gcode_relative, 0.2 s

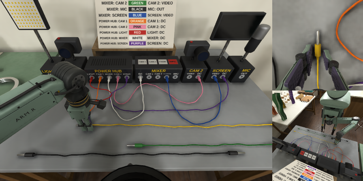R 517 194 841, 0 6 -100, 100 2 0, 25. Base. Head 0 46. Camera 236 0 1322, 70 0 -72, 0 -100 0

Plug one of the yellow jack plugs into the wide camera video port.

G91 G1 X-0.3 Y0.0 Z0.4 A0.0 B0.0 C0.0 S0.0
